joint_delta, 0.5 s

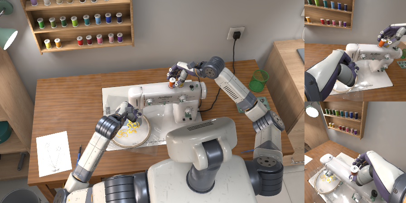R joints 56 29 -43 95 64 -68 43, 614 -33 280, -14 55 -82, 96 26 1, 34, tips 15 22 124, 21 71 126, 4 72 126, -13 69 122, -28 71 110. L joints 13 39 -13 134 43 -71 68, 482 133 241, 12 -69 -71, -99 -17 0, 0, tips 22 -44 80, 17 -47 124, 6 -43 74, -10 -40 67, -22 -38 60. Torso joints 709. Camera -271 192 1402, 57 -9 -82, -13 -99 1

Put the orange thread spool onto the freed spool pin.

R507501503502504492503504t499496500i500503500m500503500r500507500l501507500 Lt501500500i500500500m500500500r500500500l500500500
